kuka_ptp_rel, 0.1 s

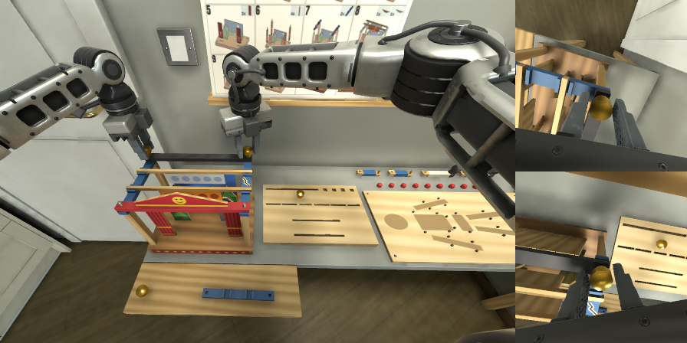R joints 95 11 -103 69 -81 81 -138, 518 -32 245, 0 0 -100, 26 -96 0, 32. L joints 76 34 -70 69 75 -97 118, 555 237 244, 0 0 -100, 100 -7 0, 32. Torso joints 480. Base. Head -7 47. Camera 119 -10 593, 68 -8 -73, -12 -99 0

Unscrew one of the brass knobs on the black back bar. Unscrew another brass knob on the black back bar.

R: PTP_REL {A1 0.81, A2 -0.20, A3 -1.36, A4 0.01, A5 1.24, A6 -0.80, A7 11.34}
L: PTP_REL {A1 0.28, A2 0.10, A3 -0.51, A4 0.03, A5 0.38, A6 0.22, A7 -11.46}
L: GRIP(40.9)
